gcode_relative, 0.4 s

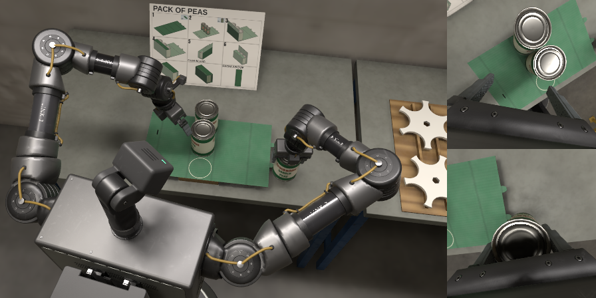R 512 -323 991, 16 4 -99, 25 -97 0, 83. L 521 57 1034, 16 -20 -97, -57 -82 7, 110. Base. Camera -238 -262 2227, 50 10 -86, 27 -96 4

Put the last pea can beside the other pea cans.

T1 G91 G1 X-25.1 Y93.8 Z8.8 A-0.1 B-0.2 C-1.9 S60.8
T2 G91 G1 X-12.5 Y68.2 Z-12.6 A-7.3 B-10.7 C-25.4 S89.0
